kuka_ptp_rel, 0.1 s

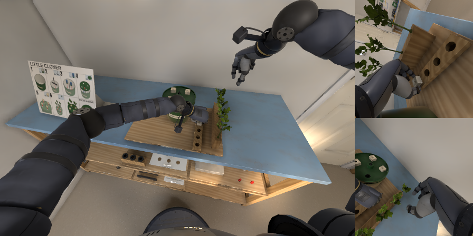R joints 118 60 -98 109 80 -77 51, 547 -269 306, 0 0 -100, 100 -1 0, 18, tips 15 23 124, 15 70 125, 6 44 74, -10 40 66, -22 39 60. L joints 76 7 -93 76 85 -36 -49, 556 -161 46, 43 -15 -89, 27 96 -3, 13, tips 15 -27 124, 16 -65 126, 6 -44 74, -10 -40 66, -21 -39 60. Torso joints 702. Camera 129 -7 562, 67 -5 -74, -8 -100 0

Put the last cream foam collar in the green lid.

L: GRIP(8.3)
L: SET_index({index_x 0.9, index_y 4.8, index_z 0.3})
